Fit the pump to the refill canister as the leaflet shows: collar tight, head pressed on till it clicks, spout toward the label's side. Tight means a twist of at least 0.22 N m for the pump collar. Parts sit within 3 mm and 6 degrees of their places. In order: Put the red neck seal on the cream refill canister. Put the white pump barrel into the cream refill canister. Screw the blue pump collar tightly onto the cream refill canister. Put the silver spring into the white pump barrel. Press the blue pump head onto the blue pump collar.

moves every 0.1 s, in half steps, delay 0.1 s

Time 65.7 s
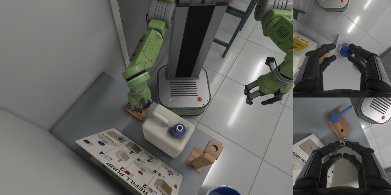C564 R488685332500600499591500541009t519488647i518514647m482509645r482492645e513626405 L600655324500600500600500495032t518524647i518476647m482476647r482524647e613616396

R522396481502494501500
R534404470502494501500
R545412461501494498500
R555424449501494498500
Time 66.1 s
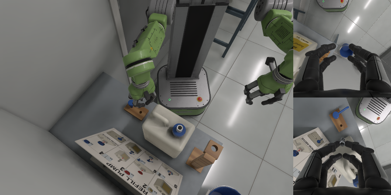C564 R493664328499600500589501545009t519488647i518514647m482509645r482492645e513618401 L599655324500600500600500495032t518524647i518476647m482476647r482524647e613616396

R563438443502494501500
R571452437500494500500
R576464435501494498500
R578478433501494498500
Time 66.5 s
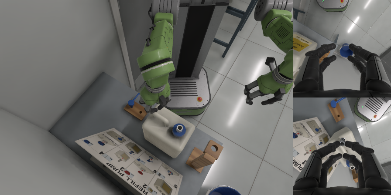C564 R505650315500600500587500549009t519488647i518514647m482509645r482492645e515609389 L599655323500600500600500495032t518524647i518476647m482476647r482524647e613616396

R578486433498496499500
R572490438498496499500e529476444
R564492446498496499500e527472452
R545494461e518480466
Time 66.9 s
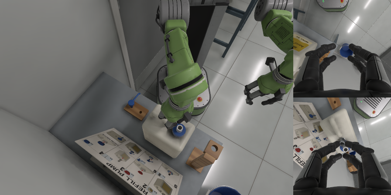C564 R521647301500600501585499552009t519488647i518514647m482509645r482492645e521603375 L600655323500600499600500495032t518524647i518476647m482476647r482524647e613616396

R528496477496498499500e513492479
R513498491e505498491
R504498499e501500496
Re499502498
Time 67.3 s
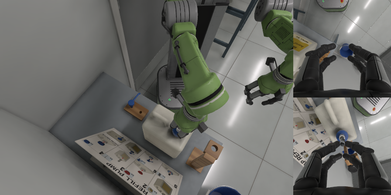C564 R528646294500600501584500554009t519488647i518514647m482509645r482492645e524599370 L600655323500600500600500495032t518524647i518476647m482476647r482524647e613616396

hold
R499500504498500499500
R498508506485500502500
R500516508470502504500
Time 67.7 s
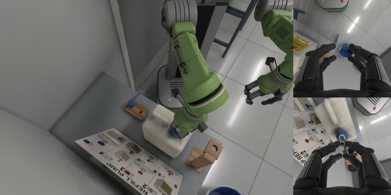C564 R528646294500600500584500554009t519488647i518514647m482509645r482492645e524600370 L600655323500600500600500495032t518524647i518476647m482476647r482524647e613616396

R500518513463502504500
R500516513466500502500
R502512509479500500500
R501508504492500500500
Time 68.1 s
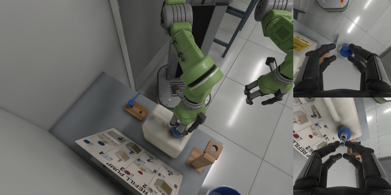C564 R528650295498597477585514551009t519488647i518514647m482509645r482492645e524613383 L600655324500600500600500495032t518524647i518476647m482476647r482524647e613616396

R501504502
R501504504504500501500
R501502498516500503500
R500502492529500502500
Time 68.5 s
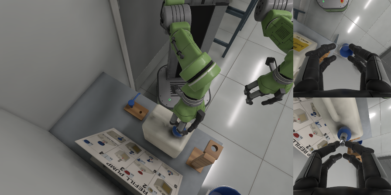C564 R528651295497597474585516551009t519488647i518514647m482509645r482492645e524615385 L600655323500600500600500495032t518524647i518476647m482476647r482524647e613616396

R500504485533500501500
R500506485531500501500
R500504494518500501500
hold
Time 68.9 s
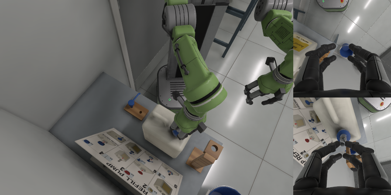C564 R529653293497600496584505553009t519488647i518514647m482509645r482492645e525605372 L600655323500600499600500495032t518524647i518476647m482476647r482524647e613616396

R501496504500500500500
hold
hold
hold
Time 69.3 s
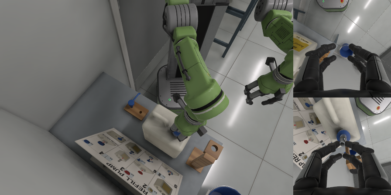C564 R528653293496600499585504553009t519488647i518514647m482509645r482492645e525603370 L600655324500600499600500495032t518524647i518476647m482476647r482524647e613616396

hold
R499508502
R501518504
R501522504
